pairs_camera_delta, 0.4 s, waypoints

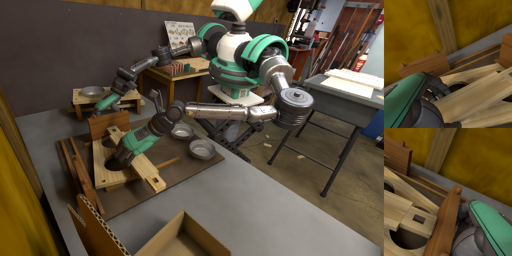R -336 -7 757, -1 92 40, -81 23 -53, 58, tips 15 11 124, 21 84 126, 4 85 125, -12 85 121, -28 88 109. L -200 81 622, -32 60 74, 80 -24 55, 46, tips 16 -17 124, 21 -78 125, 4 -77 125, -12 -76 122, -28 -75 110. Base. Camera 502, 11 -84 -53

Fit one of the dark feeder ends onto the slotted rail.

R: position x=+0 y=+0 z=+0 grip=+4 thumb thumb_x=+0 thumb_y=-3 thumb_z=+0 index index_x=+0 index_y=+1 index_z=+0 middle middle_x=+0 middle_y=+0 middle_z=+0 ring ring_x=+0 ring_y=+0 ring_z=+0 little little_x=+0 little_y=+0 little_z=+0 | L: position x=-2 y=+1 z=-2 rotation rx=-0.1 ry=-0.7 rz=+0.1 grip=-15 thumb thumb_x=+2 thumb_y=-39 thumb_z=-13 index index_x=+0 index_y=+22 index_z=-5 middle middle_x=+0 middle_y=+10 middle_z=-3 ring ring_x=+0 ring_y=+5 ring_z=-1 little little_x=-1 little_y=+0 little_z=+0 | base forward=+0 left=+0 turn_left=+0.0
